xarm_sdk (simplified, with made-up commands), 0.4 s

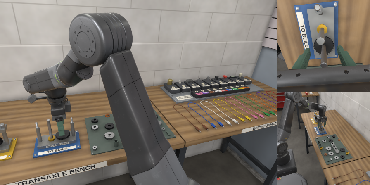R 551 250 70, 0 0 -100, 100 -3 0, 67. Base. Camera -138 215 564, 82 -36 -45, -38 -92 6
arm.set_servo_cartesian([550.7, 250.4, 69.7, 180.0, -0.1, 88.3])
arm.set_gripper_position(516)
base.move(0.0, 0.0, 0.0)

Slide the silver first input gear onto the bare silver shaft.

arm.set_servo_cartesian([556.9, 227.4, 139.1, 180.0, -0.1, 88.3])
base.move(-0.2, 0.1, 0.0)
